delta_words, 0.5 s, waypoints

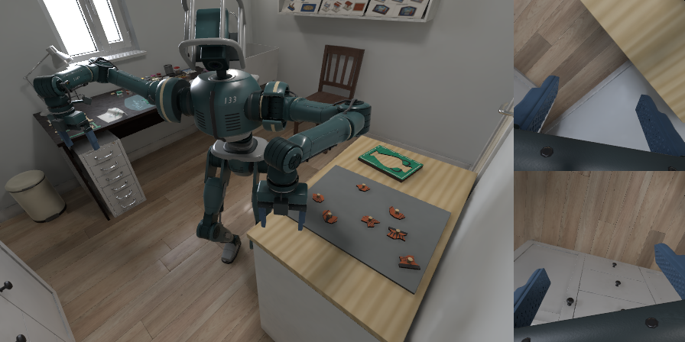R -647 445 769, 0 100 0, 96 0 -27, 110. L 38 497 422, 0 100 0, 99 0 -16, 82. Base. Camera 732, -3 61 79, 100 5 0

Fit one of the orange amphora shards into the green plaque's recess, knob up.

R right 0 L right 175 down 74 away 8 ccw 26 close 57 B500500500
